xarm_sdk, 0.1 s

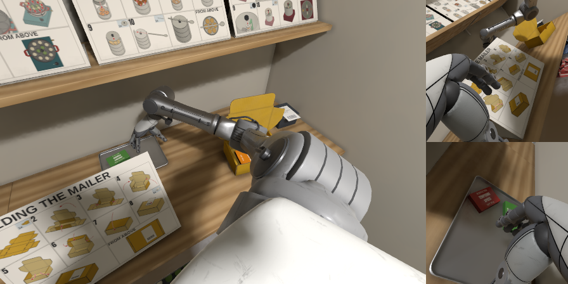R 649 -373 91, -2 -10 -100, 56 82 -9, 104, tips 9 -10 133, 25 111 135, 7 112 135, -11 113 132. L 384 302 227, 11 -41 -91, -23 88 -42, 84, tips 10 0 134, 26 -101 135, 7 -101 135, -11 -44 71. Base. Head -54 46. Camera 102 -65 697, 40 -57 -72, -81 -58 0
right.set_servo_cartesian([648.9, -372.8, 90.7, -174.8, 2.2, 145.8])
right.set_gripper_position(850)
right.move_thumb(8.8, -9.7, 133.1)
right.move_index(24.7, 111.1, 135.3)
right.move_middle(6.6, 112.0, 134.9)
right.move_ring(-11.3, 112.6, 131.6)
left.set_servo_cartesian([383.7, 301.7, 226.6, -155.0, 0.2, -165.1])
left.set_gripper_position(691)
left.move_thumb(10.4, -0.4, 134.1)
left.move_index(25.7, -100.9, 135.4)
left.move_middle(6.6, -101.0, 135.3)
left.move_ring(-10.6, -43.5, 71.1)
base.move(0.0, 0.0, 0.0)
head.move(-54.4, 45.9)

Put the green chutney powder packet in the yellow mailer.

right.set_servo_cartesian([692.0, -338.5, 87.7, -172.6, 3.4, 152.9])
right.move_thumb(9.1, -9.8, 133.1)
right.move_index(24.4, 111.9, 134.8)
right.move_ring(-11.2, 112.7, 131.6)
left.set_servo_cartesian([383.6, 301.6, 226.7, -154.9, 0.2, -165.1])
left.set_gripper_position(693)
left.move_thumb(10.2, -0.6, 134.1)
left.move_index(25.8, -101.4, 135.3)
left.move_middle(6.5, -101.6, 135.3)
left.move_ring(-10.5, -43.5, 71.2)
base.move(-0.1, 0.0, 0.0)
head.move(-54.3, 45.9)
